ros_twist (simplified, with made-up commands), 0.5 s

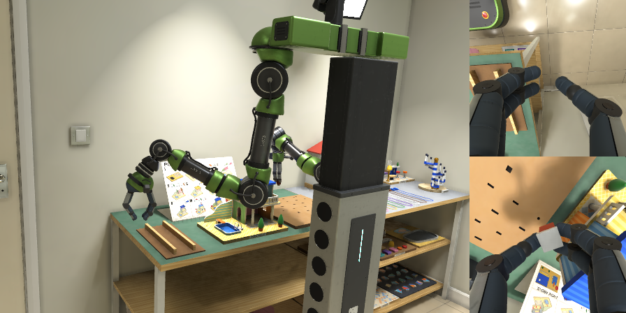R 528 -243 204, -7 -3 -100, -65 76 3, 11, tips 0 -14 145, 12 16 147, -12 12 145. L 306 570 208, 0 0 -100, 17 99 0, 18, tips 0 18 146, 12 -17 147, -12 -17 147. Base. Camera -936 1049 680, 81 -56 -19, -56 -83 5

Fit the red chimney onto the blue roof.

right_twist: {linear: {x: 0.028, y: 0.132, z: 0.127}, angular: {x: -0.05, y: 0.04, z: 0.69}}
right_gripper: {position: 0.000}
right_thumb: {thumb_x: 0.000, thumb_y: 0.000, thumb_z: 0.000}
right_index: {index_x: 0.000, index_y: -0.002, index_z: -0.002}
right_middle: {middle_x: 0.000, middle_y: 0.000, middle_z: 0.000}
left_twist: {linear: {x: 0.000, y: 0.000, z: 0.000}, angular: {x: 0.00, y: 0.00, z: 0.00}}
left_gripper: {position: 0.018}
left_thumb: {thumb_x: 0.000, thumb_y: 0.000, thumb_z: 0.000}
left_index: {index_x: 0.000, index_y: 0.000, index_z: 0.000}
left_middle: {middle_x: 0.000, middle_y: 0.000, middle_z: 0.000}
cmd_vel: {linear: {x: 0.000, y: 0.000}, angular: {z: 0.000}}
